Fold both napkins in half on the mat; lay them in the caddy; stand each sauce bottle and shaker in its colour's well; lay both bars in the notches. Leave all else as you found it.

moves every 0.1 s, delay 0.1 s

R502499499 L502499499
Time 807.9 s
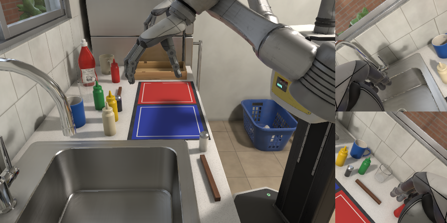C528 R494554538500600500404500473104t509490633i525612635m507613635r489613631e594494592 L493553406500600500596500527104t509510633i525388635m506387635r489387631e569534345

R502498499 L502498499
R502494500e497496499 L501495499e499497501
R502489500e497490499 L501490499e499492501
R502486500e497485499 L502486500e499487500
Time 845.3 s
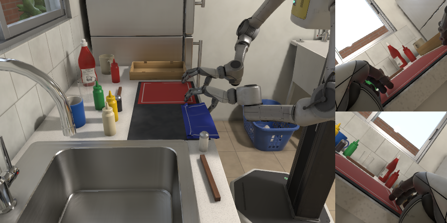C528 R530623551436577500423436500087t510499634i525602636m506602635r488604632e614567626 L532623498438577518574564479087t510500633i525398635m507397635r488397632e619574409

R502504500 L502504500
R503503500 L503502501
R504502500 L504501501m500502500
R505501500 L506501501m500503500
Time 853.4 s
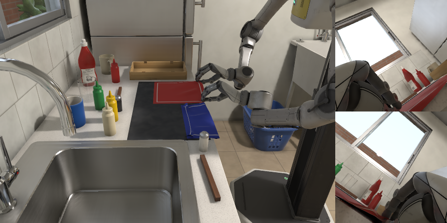C528 R539614552417556500444417500000t517543632i525557634m507559634r489555632e619569626 L541614501420556523554583485000t517458635i525446636m506447636r489447632e622575409

R502491501500500494500t500505499 L502491500498500494500t501497499i500497500m500497499r500497500
R502492500499500495500t500506499r500499500 L502493500498500495500t501496499
Rt500506499 L502495500m500498500
R501498500500500499500t500506498m500497499 Lt501495498i500499500
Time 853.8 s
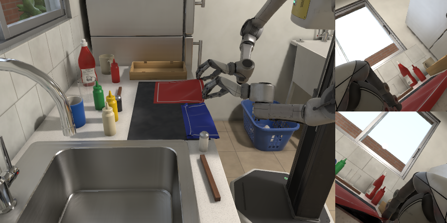C528 R540610552423564500436423500000t517542633i524557634m507559634r489555632e620567630 L542611501426564521561577482000t517458635i525448635m506446635r489446632e625574408

Rt500506498i499495499r500499500 Li500499500
Rt500506498 Lt501495499
Rt500507498m499496499 Lt501494499m500501500
Rt500508498r500499500 Lt501495499
Rt500508497i500495498 Lt501497498i501498500
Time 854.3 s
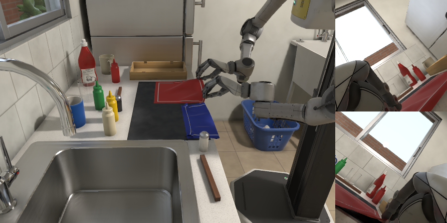C528 R540610552424564500436424500000t517542633i524556635m506558635r489553632e620567630 L542610501426564521561577482000t517457635i524447635m507446636r489445632e625574407

Rt500508497m500496499 Lt501497499
Rt500509497r500499500
Rt500509497 Lt501495499
Rt501509497 Lt501496499
Rt501509497 Lt501497499
Rt501509497
Rt501509497
Rt501509497 Lt501496499
Rt501509497
Rt501509497
Rt501509497
Rt501509497
Rt501509497 Lt501497499i500497500
Rt501509497
Rt501509497
Rt501509497 Lt501495499i501498500
Rt501509497
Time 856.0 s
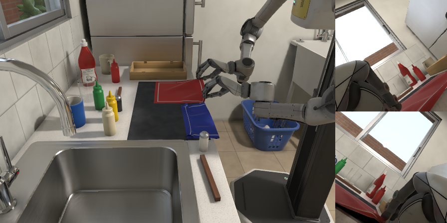C528 R540610552424564500436424500000t517542633i525555635m506558636r489552632e620567630 L542610501426564521561577482000t517457635i525447635m507446636r489445632e625574407

Rt501509497 Lt501496499i501498500
Rt501509497 Lt501498499i501497500
Rt501509497
Rt501509497 Lt501497499
Rt501509497 Lt501496499i500498500
Rt501509497 Li500498500
Rt501509497 Lm500500499
Rt501509497
Rt501509497
Rt501509497 Lt501495498i501499500
Rt501509497
Rt501509497
Rt501509497 Lm500501500
Rt501509497 Li500498500
Rt501509497 Li500498500
Rt501509497 Li500498500
Rt501509497 Li500498500
Rt501509497 Li501498500
Rt501509497 Li501498500
Rt501509497 Li501498500
Rt501509497 Li500498500
Rt501509497 Li500498500
Rt501509497 Lt501496499
Rt501509497 Li501498500
Rt501509497
Rt501509497 Li501497500
Rt501509497 Li501497500
Rt501509497 L502500501t501497499i502493502m500499500r500499500
Rt501509497 L506502505501500501500t499504500i501490502m500493501r500492500
Rt501509497 L510504509501500502500t498515500i502481501m500483501r500485501
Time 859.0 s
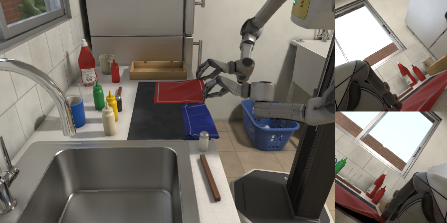C528 R540610552424564500436424500000t517542633i525555635m506558636r489552632e620567630 L542610501426564521561577482000t517457634i526445636m507445635r489444632e625574408

Rt501509497 L511505511501500502500t497520500i501479501m500485500r500484500
Rt501509497 L509507511501500502500i500483499m500485500r500490499
Rt501509497 L504510511500500502500i499492499r500492499
Rt501509497 L500512510500500503500t500502500i499498499m500495500
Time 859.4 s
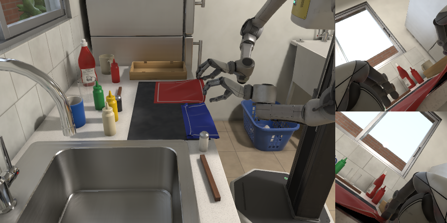C528 R540610552424564500436424500000t517542633i525555635m506558636r489552632e620567630 L546613506424561522559579483035t514476634i527423637m507426636r489427631e627577412

Rt501509497 L495512508i499500499
Rt501509497 L491509507501500501500t500499500
Rt501509497 L488504505
Rt501509497 L487500503
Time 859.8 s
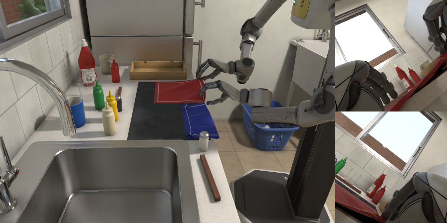C528 R540610552424564500436424500000t517542633i525555635m506558636r489552632e620567630 L543618510422558522556581484037t514476634i525422636m507423635r489423631e624579417

Rt501509497 L487499502t500499500i499501500
Rt501509497 L489499501t500498500i499504500m500503500r500502500
Rt501509497 L495497500t500498500i500503500m500501500
Rt501509497 L501496499t500500501
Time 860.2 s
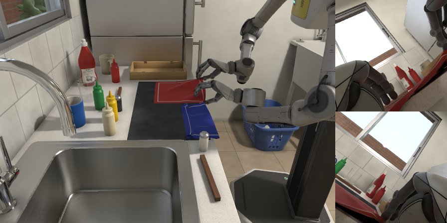C528 R540610552424564500436424500000t517542633i525555635m506558636r489552632e620567630 L537618510422559522556581484034t514475634i525425636m507425635r489424631e620580419

Rt501509497 L503497497t500497500i500503500m500503500r500503500
Rt501509497 L503497495t500499500i500502500m500501500r500503500
Rt501509497 L502496493500500501500t501493498i500505499m500503499
Rt501509497 L502496492t500498500i500501500m500502500r500501500
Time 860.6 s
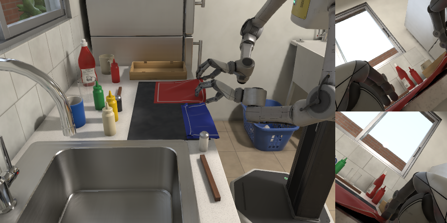C528 R540610552423564500436423500000t517542633i525555635m506558636r489552632e620567630 L538616509422559522556581484030t515473634i525428636m507426635r489427631e620579417

Rt501509497 L501497492501500502500t500498500i500502500m500501500
Rt501509497 L501498491t500495499i500503499m500501500
Rt501509497 L502499492500500502500t500499500i500499500m500501500
Rt501509497 L502498493i500498500
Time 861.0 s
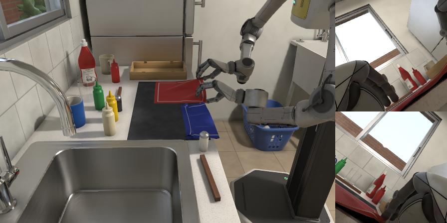C528 R540610552424564500436424500000t517542633i525555635m506558636r489552632e620567630 L538615505421557523555582484022t516468633i525431635m507428635r489428631e621577414

Rt501509497 Lt500503501
Rt501509497
Rt501509497 Lt500501500
Rt501509497
Rt501509497
Rt501509497 L501500499t500498500i500501500m500502500r500502500
Rt501509497 Lt500499500i499500500m500501500r500504500
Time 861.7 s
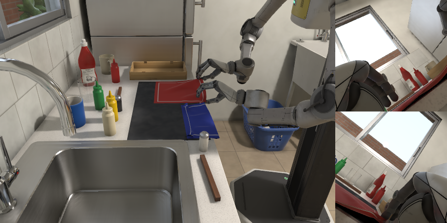C528 R540610552424564500436424500000t517542633i525555635m506558636r489552632e620567630 L538615504420556523554583484025t515470634i525429635m507429635r489428631e621577413

Rt501509497 L502500499t500494499i500503500m500501500r500505500
Rt501509497 L503501500t500499500i500501500m500501500r500501500
Rt501509497 L503501500t500497500i500504500m500505500r500502500
Rt501509497 L503500499t500498501i500504500r500504500
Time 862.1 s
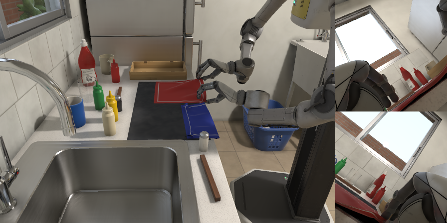C528 R540610552424564500436424500000t517542633i525555635m506558636r489552632e620567630 L539616504420556523554583484020t516466634i525431635m507430635r489432631e621577413

Rt501509497 L503500499t500497500i500504500m500505500r500505500
Rt501509497 L503500499t501496500i500504500m500505500r500505500
Rt501509497 L503500500t501496500i500504500m500504500
Rt501509497 Lt501496500i500504500m500503500r500502500
